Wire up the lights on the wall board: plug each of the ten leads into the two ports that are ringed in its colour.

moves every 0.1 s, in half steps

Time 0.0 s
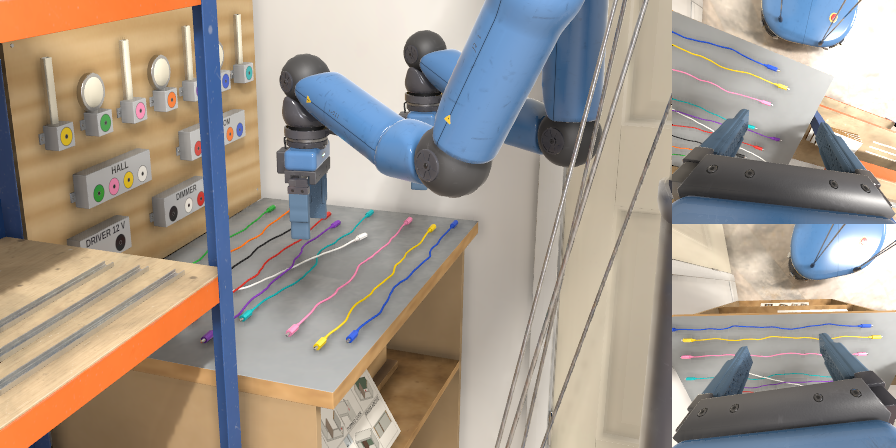C519 R537620667500600500477500403094e589586611 L487620604500600500477500403094e535577542

L500500500500500500497
R495494497503500507500 L496494497500500502500
R487488495504500519491 L491486492501500504488
R469474490505498524500 L482470480504502511500
R448458483505496524491 L466450465505504517479
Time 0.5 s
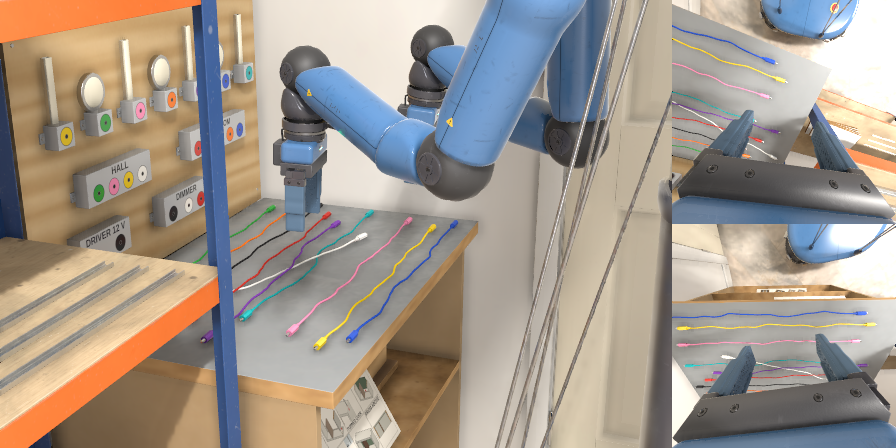C519 R532616665487599503478500402078e591586609 L484615601494600502476500403075e536578541

R431448478503496523500 L456434454506506522500
R422444474504496521491 L451428451505506526488
R417442475504496519500 L449426451507504526500
R415442475502494519492 L449424449507504526489
R417442475503494517500 L449424449507506528500
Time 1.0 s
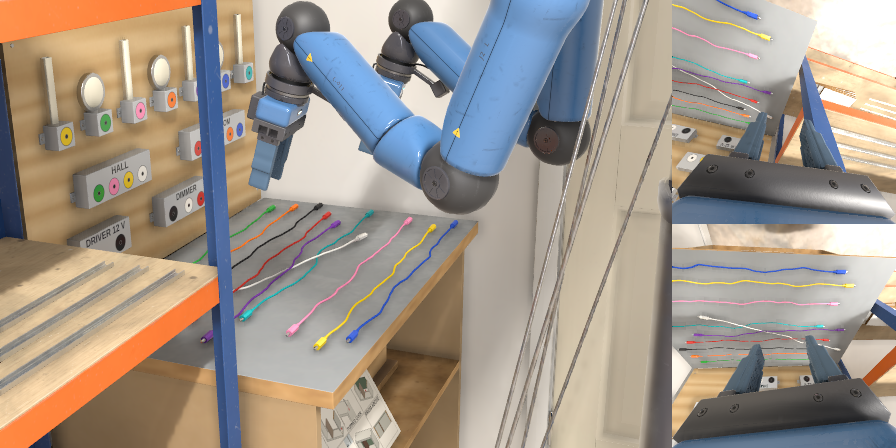C519 R512602659470595506482500402059e585587615 L471597589473596509471501404047e536580534

R419440475503496517491 L449426449507506528489
R419440475502496519500 L451426449507506526500
R420442474502496521491 L449424449507506526491
R420442474502496519500 L449424449509504526500
R418440473501494515491 L434402444512500533500
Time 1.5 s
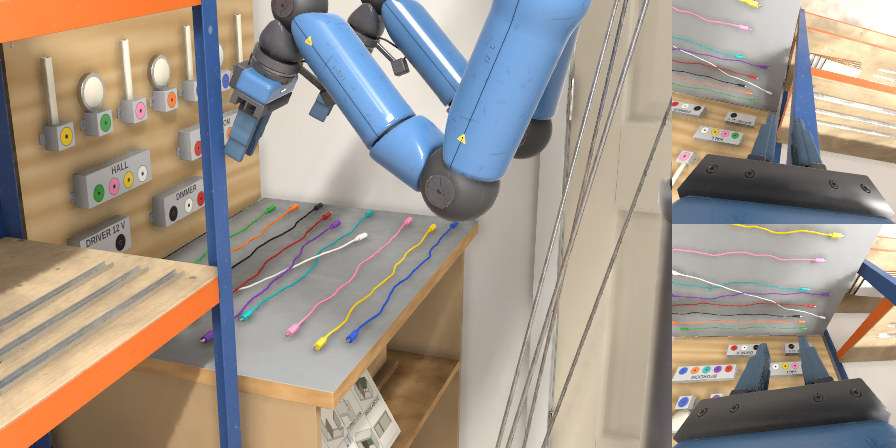C519 R490586653454588507485500401041e572586622 L463583579459590518463502407024e535581529

R523516498499502494500 L498500491500500500497 B500500500
R558544506 L498502489
hold
hold
R502502502500500500500
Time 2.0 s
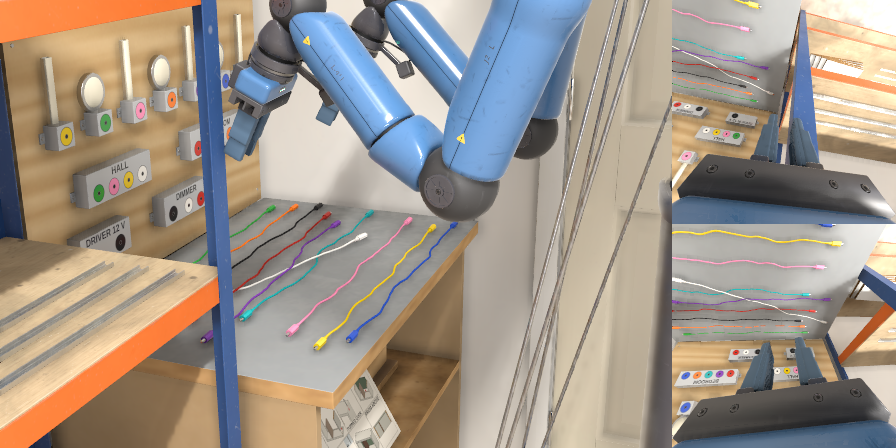C519 R493588653456589507485500401032e574586621 L463583579460590519462503407020e535581529

L497502495
R493494494502500502500 L504502493500498502500
R480484490501498504500 L513502488501498504500
R462472486501496506497 L526496481502498509500
R444458483502496511500 L540486475503500513500
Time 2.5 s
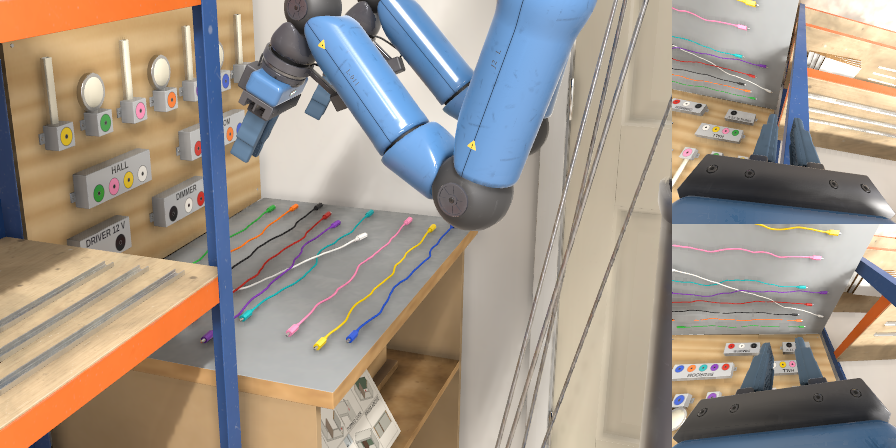C519 R488585652453588507486500401032e571585622 L466583576456588519463502407021e539583527

R433450480503496515500 L546472466505498517503
R427446479501496516500 L543458458504498519500
R427446479501496515496 L533458458503498517500
R431450480501496515500 L520468469502498513500
R446462483502496513500 L510482482
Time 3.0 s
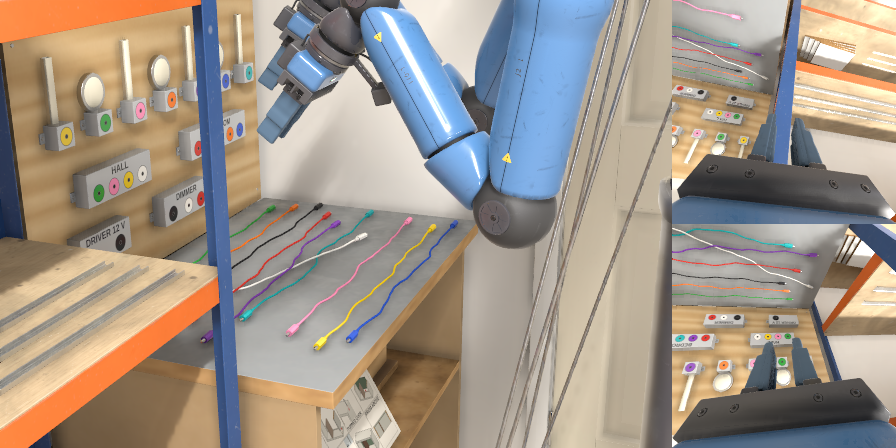C519 R469570646441581506490500401025e556581625 L476573566443579521464500407024e551586519

R467478489 L503494495500500502500
R484488497499498504500 L502498500
hold
R502498500
hold
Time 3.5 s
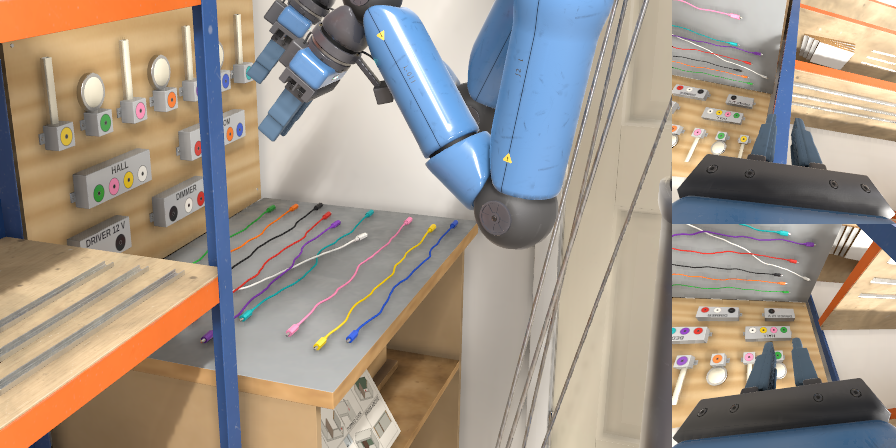C519 R464567645438579505491500400025e552580625 L476572565442579521464499407024e551586518

hold
hold
hold
B501495498
B503486496
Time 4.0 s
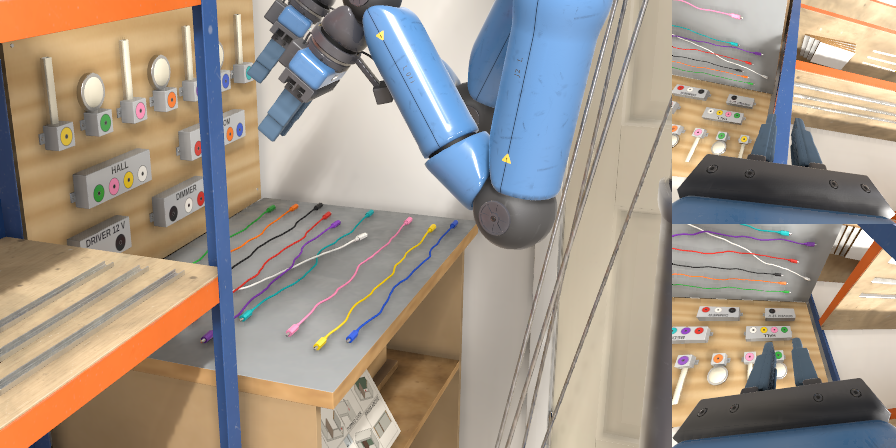C519 R464567645438579506491500400025e553580626 L476572566442579522464499407024e551586519

B505475493
B507465490
B508456487
B509450486
B510445484
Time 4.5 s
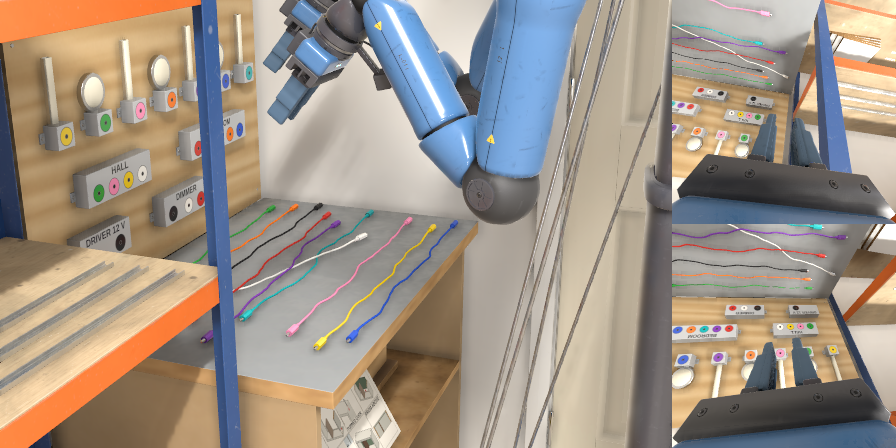C519 R470567676439579508486500401025e557580648 L478572596443579524460499408024e551586541

B511441483
B511440482
B511440482
B511441483
B510444484
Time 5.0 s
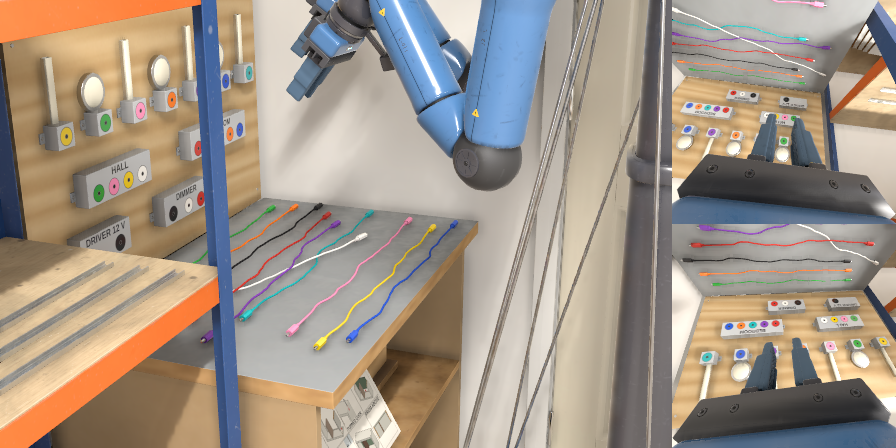C519 R481567718439579512480500402025e565580685 L483572638445579528454499411024e552586578

B509449485
B508456487
B507464489
L498500491502500500500 B505473492
L498500491 B504482495
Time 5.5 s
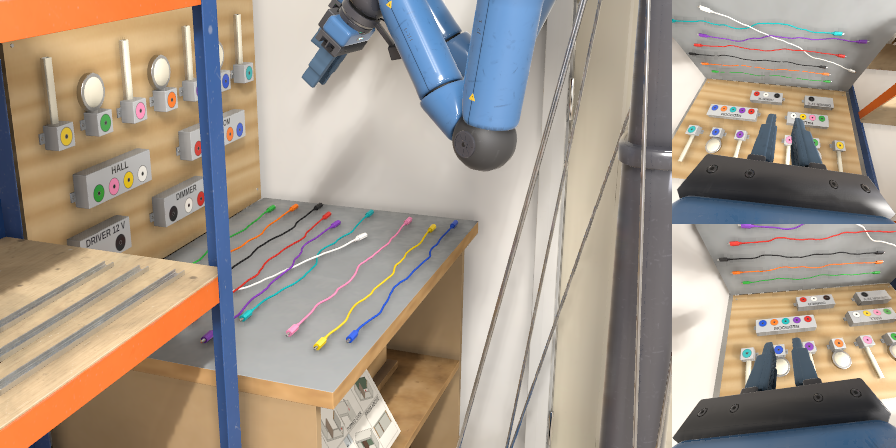C519 R489567744440579515476499403025e573580709 L488572664446578530450499413024e554586604

B502492498
hold
hold
hold
hold
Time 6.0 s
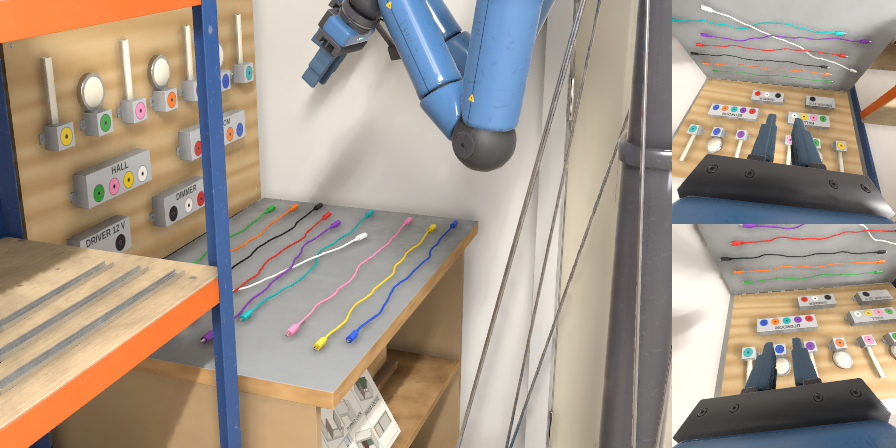C519 R489567744440579515475500403025e573580711 L488572663446578531450500413024e555586605

hold
hold
R500500502
hold
hold
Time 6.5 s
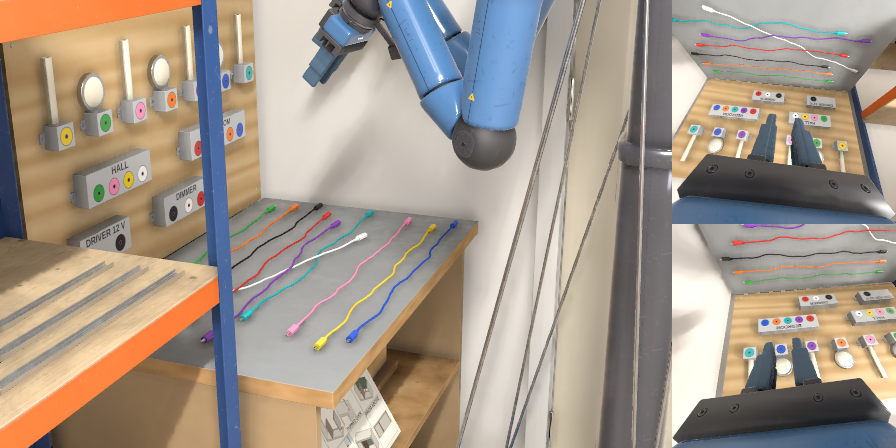C519 R489567745440579515475500403025e573580711 L488572665446578531450499413024e555586606

hold
R500502500 L500502500
R502510502e500510500 L502510502e500510500
R502518502e500520500 L502518500e500520502
R500524500e498526500 L500524500e498526502
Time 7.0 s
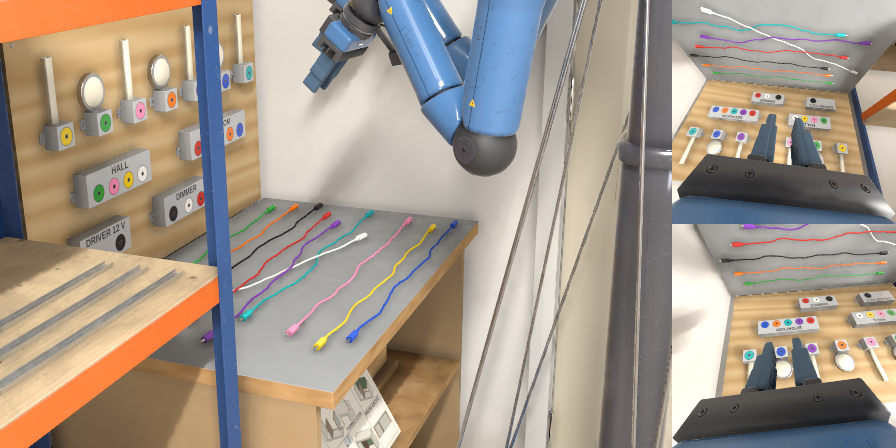C519 R490570745440579515475500403025e573582711 L489576664446578531450499413024e555588605

R498530498e498532500 L498530500e498532502
R500538498e500538500 L500538500e500538500
R500546500e504542499 L500546498e503542496
R500552500e507544497 L500552500e508542491
R502546500e504542499 L500544500e503542496
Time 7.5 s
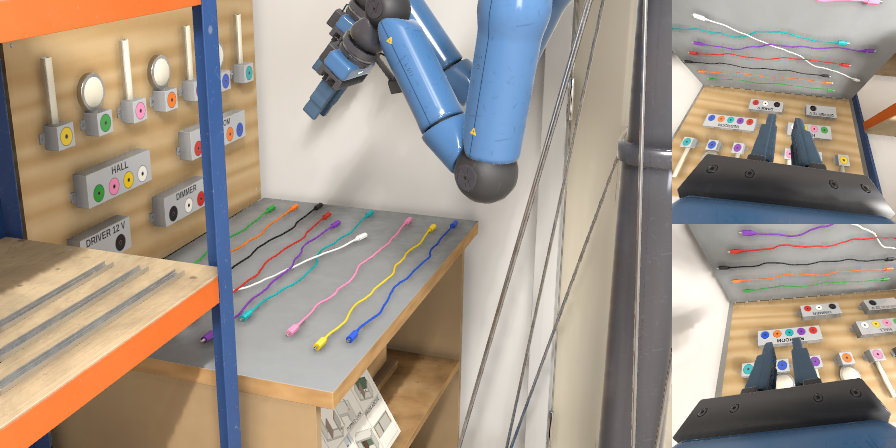C519 R489583745440579515475500403025e574593711 L488588664446578531450499413024e556599604

R502540500e500540500 L502540500e500540500
R500538500e500540500 L500540500e500540500
R500540500e500540500 L500540500e500540500
R500540500e500540500 L500540500e500540500
R500538500e498540500 L500538500e498540502
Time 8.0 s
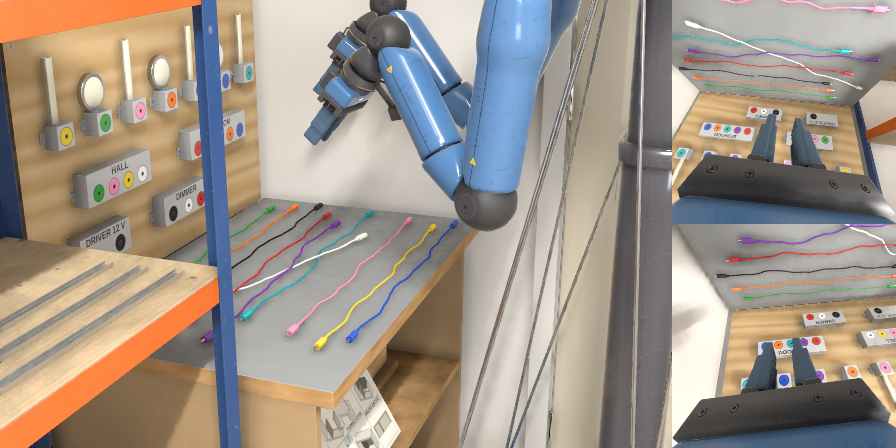C519 R489593745440579515475500403025e574604711 L488598664446578531450499413024e556610604

R500538500e500540500 L500538500e500540502
R500538500e500540500 L500538500e500540502
R500540500e500540500 L500540500e500540500
R500540498e500540500 L500540500e500540500
R500538498e500540500 L500538500e500540502
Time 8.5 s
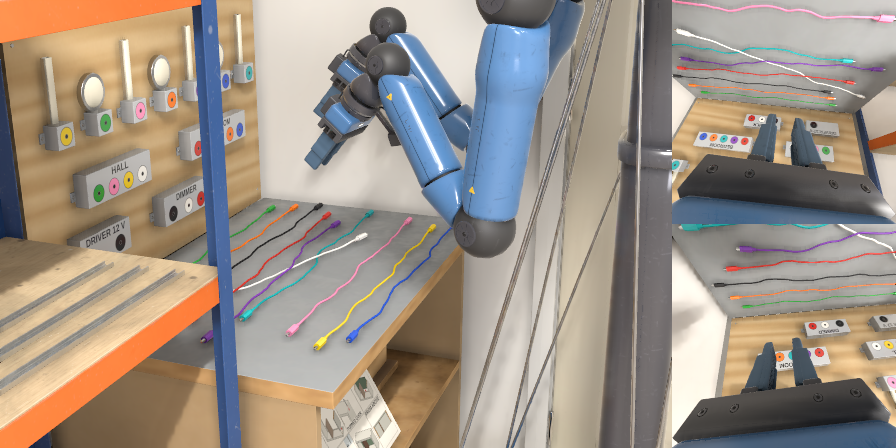C519 R489605744440579515475500403025e574615711 L488611664446578531450499413024e556621604

R500540500e500540500 L502540500e500540500
R500538500e500540500 L502538500e500540500
R502538500e500540500 L500536498e500540502
R500538500e500540500 L500540498e500540500
R500538500e500540500 L500540500e500540500
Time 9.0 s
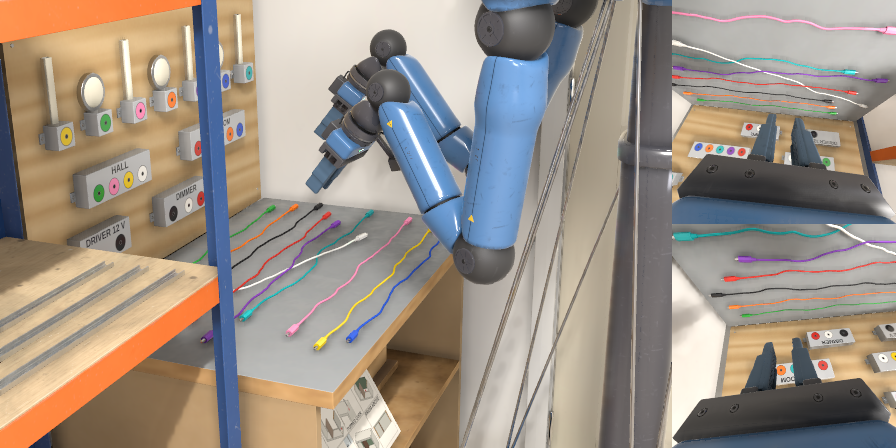C519 R489615745440579515475500403025e574627711 L488621664446578531450499413024e556632604

R500540500e500540500 L500540500e500540500
R500542500e500540500 L500540500e500540500
R500540500e500540500 L500540500e500540500
R500538500e500540500 L500538500e500540500
R500538500e500540500 L500538500e500540502
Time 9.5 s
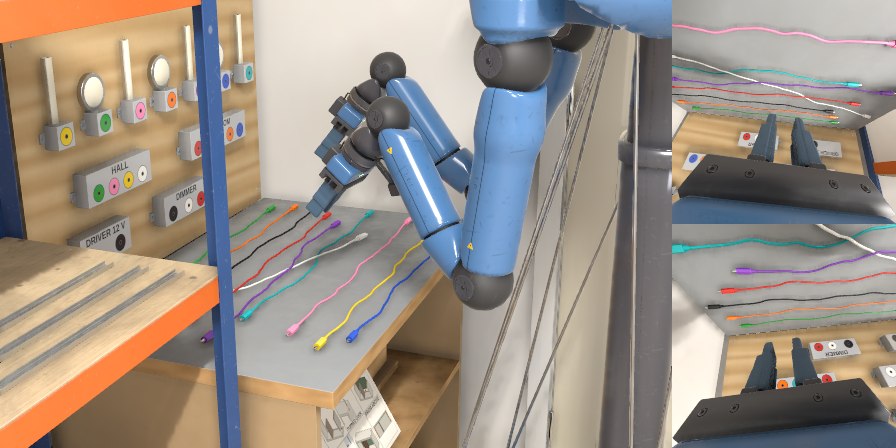C519 R489627745440579515475500403025e574638711 L488632664446578531450499413024e556644604

R500538500e500540500 L500538500e500540502
R502538500e500540500 L500538500e500540500
R502536500e500540500 L500538500e500540502
R500538500e500540500 L502538500e500540500
R500538500e498540500 L502538500e500540500
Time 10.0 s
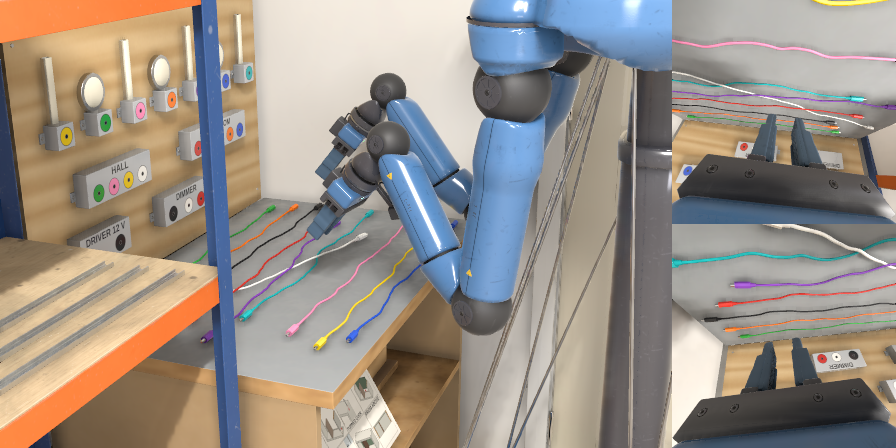C519 R489639745440579515475500403025e574649711 L488644664446578531450499413024e556655604

R500536498e498540502 L500536500e497540504
R500530498e493538503 L500530500e493540507
R500524500e493530503 L500522500e494532507
R500516500e498518502 L500514500e497518504
Re500506500 L500508498e500508500
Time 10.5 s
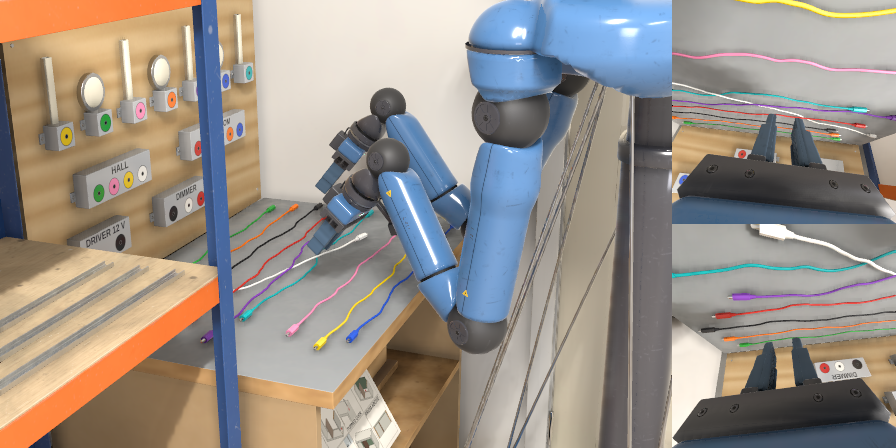C519 R489645745440579515475500403025e573658711 L488650664446578531450499413024e555664606

hold
hold
L500500500
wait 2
R499502506500504500500 L489500496500496500500
R495502515500512502500 L471500490500488502500
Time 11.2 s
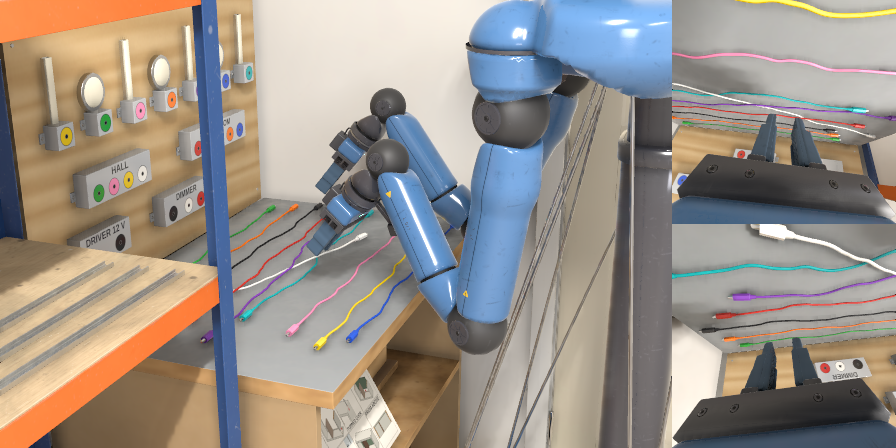C519 R489645745440579516474500403025e573658711 L487650664446578530451499413024e554664606

R487502526502522502500 L446498485502478502500
R483502535502530502500 L423496476502470502503
R481502541501536504500 L412496472501464504500
R481504543503538505500 L410496472501462504500
R481504543503538505500 L410496472501462504500
